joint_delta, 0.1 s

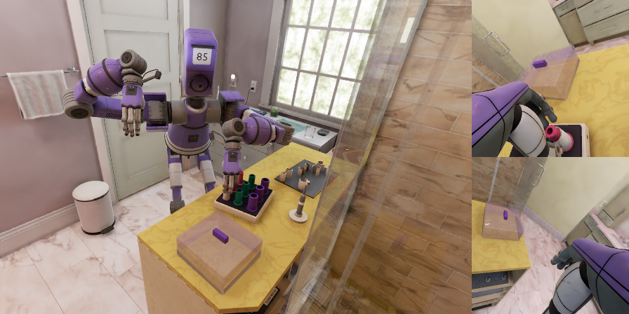R joints 158 67 -65 125 95 -110 63, 419 -251 289, 0 0 -100, 99 -14 0, 96, tips 15 -12 123, 21 106 124, 4 106 125, -13 107 122. L joints 123 36 -74 114 58 -86 61, 560 45 90, 0 0 -100, -97 23 0, 32, tips 14 -23 124, 24 -69 125, 6 -70 125, -10 -42 58. Torso joints 219. Base. Camera 1283 -199 621, -83 31 -47, 30 95 8

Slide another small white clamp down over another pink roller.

R499501499501499501500500 L550499520488555470491503t501502500i500498500m501498500r500502506
